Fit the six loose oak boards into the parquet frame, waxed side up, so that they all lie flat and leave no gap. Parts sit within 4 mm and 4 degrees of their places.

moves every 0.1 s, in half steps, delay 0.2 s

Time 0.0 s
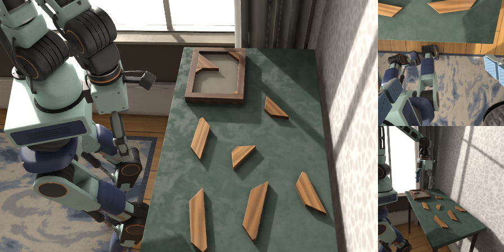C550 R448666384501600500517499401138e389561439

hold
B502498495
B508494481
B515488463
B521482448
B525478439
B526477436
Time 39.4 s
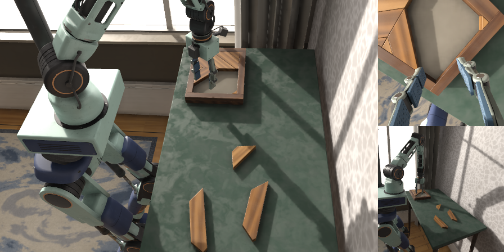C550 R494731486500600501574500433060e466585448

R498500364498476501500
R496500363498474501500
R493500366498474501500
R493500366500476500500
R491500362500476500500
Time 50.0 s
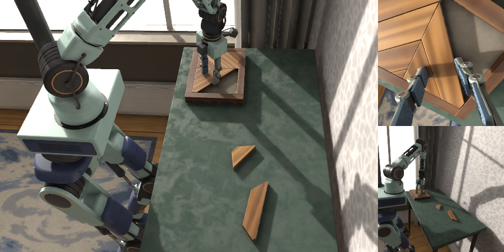C550 R500737507495600508560509421054e475599457

R506476473491514495500
R510468448491528493500
R515472413491548495500
R521484387493564499500
R526492367496572500500
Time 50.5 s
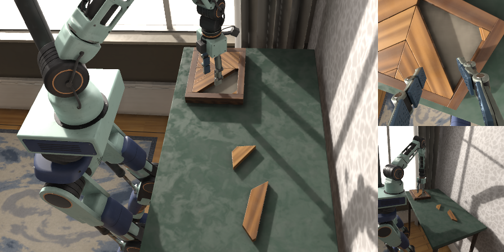C550 R502731496500600502542502409060e469591455

R525498365498574501500
R524500362498576501500
R526500363498576501500
R525500365498574501500
R525500365498574501500
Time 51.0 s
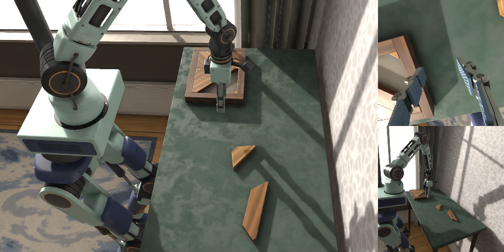C550 R509730459500600501473500404060e468585441

R526500363497576499500
R526500363497576499500
R524500363498576501500
R524500363500574500500
R526500363498576501500
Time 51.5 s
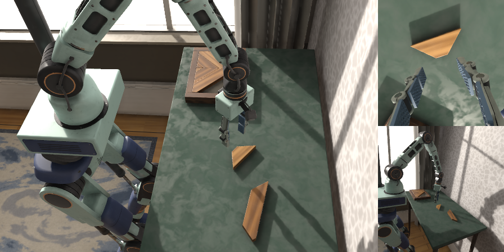C550 R515730426500600500421500439060e470585429

R524502363498576501500
R526508367497574499500
R524516372497570499500e523536447
R520532394497558499500e526544450
R514542425499540498500e528546464
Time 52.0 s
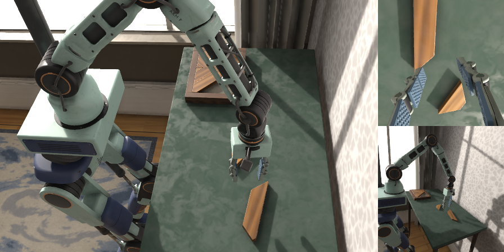C550 R523732386500600500401499511060e476593412

R507536460499522498500e522534480
R503522486497508499500e511518491
Re504506498
hold
R501500502500500500500
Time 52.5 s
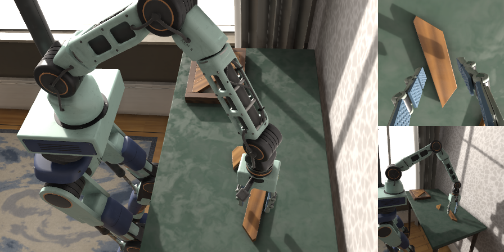C550 R525739375500600500405500531060e480600406

hold
hold
R500506496
R499512492
R499518494
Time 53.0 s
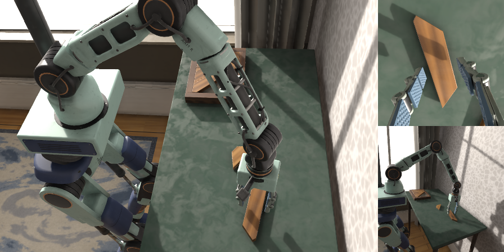C550 R525740375500600500405500531060e480601406

R500518500
R501512502
R500506500
hold
hold
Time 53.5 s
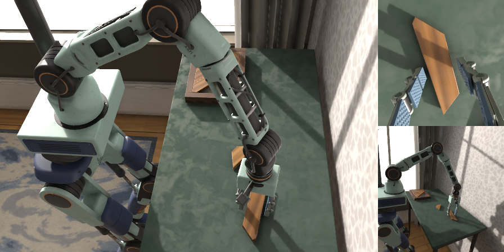C550 R525743374500600500405500531060e482603405

R500500500500498500476
hold
hold
hold
hold
hold
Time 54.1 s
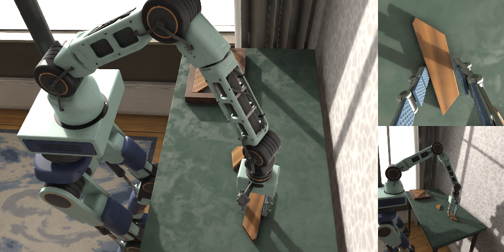C550 R524743374500600500405500530043e482603404

hold
R500500500500500500490
hold
hold
hold
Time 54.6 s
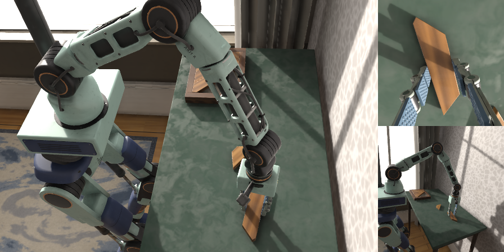C550 R524743374500600500405500530042e482603404

hold
R500490500
R499478503
R498454512500494500500
R498434527500484500500
R493438560500466500500
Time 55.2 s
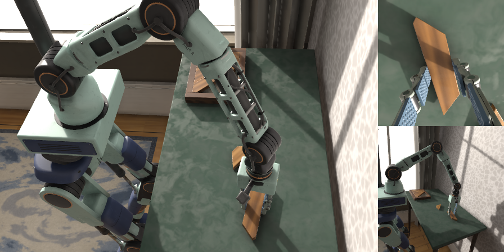C550 R524740375500600500405500530042e481602405

R488458594501446502500
R486478621501430502500
R487492632500424500500
R484500635500422500500
R484500635503422501500
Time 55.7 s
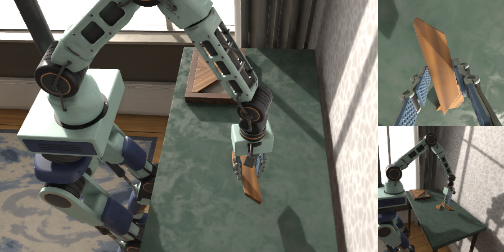C550 R522729401500600499403500477042e472588418

R485498637503422501500
R485500637501422502500
R485500637501422502500
R485500637503420501500
R486500634502422499500
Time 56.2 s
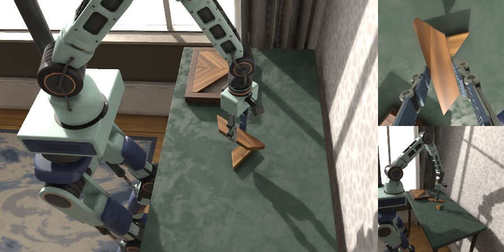C550 R517729439500600499444499417042e470585432

R485500637502422499500
R484500635503422501500
R486500634503422501500
R486502634502424499500
R485508628502428499500
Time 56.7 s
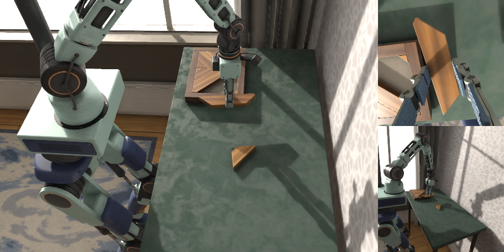C550 R513729476500600500516500401042e470589446

R488516605502440499500
R493522575502456499500
R496518541502476499500
R498510516502492499500
R501504502
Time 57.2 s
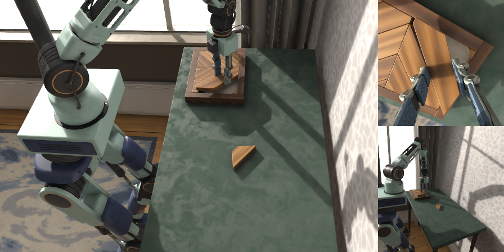C550 R510733500500600499560500420042e472596456

hold
hold
hold
R500502500
R501504502
R501506502
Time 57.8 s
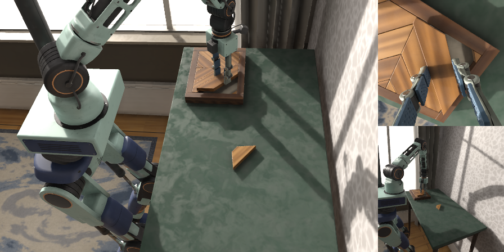C550 R510734501500600500561500421042e473597457

R500506500
R500506500
R500506500
R500508500
R500510500
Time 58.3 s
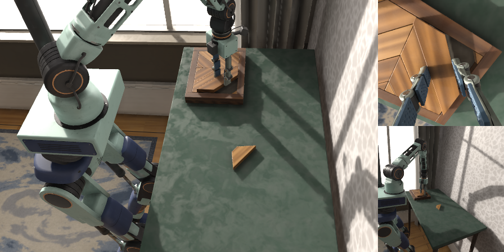C550 R510735501500600500561500420042e474598458

R500508500
R498506501
hold
hold
hold
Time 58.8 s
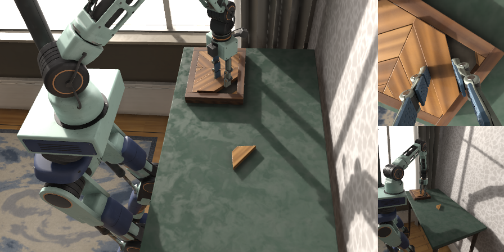C550 R510737501500600500561500421042e474599459

R500500500500500500515
R500500500500500500510
hold
hold
R501502497504500505500
R501504497513500510500
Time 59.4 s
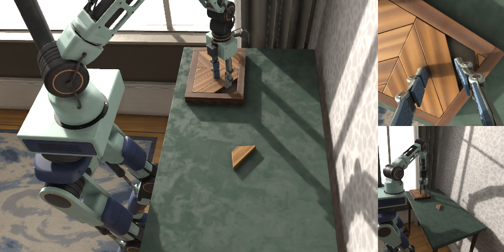C550 R510737501500600500561500421052e474599459

R501504497514500512500
R497500503
R495500509
hold
hold
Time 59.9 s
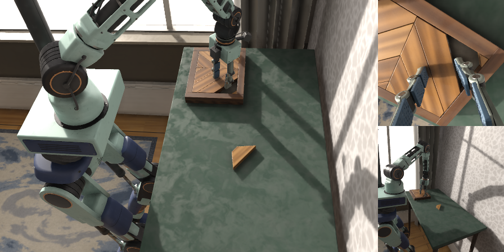C550 R510738501494600507561509421052e478601452

hold
R501498497
R503494497500500500508
R503490497
R502486495497504497500
R502476484493518494500
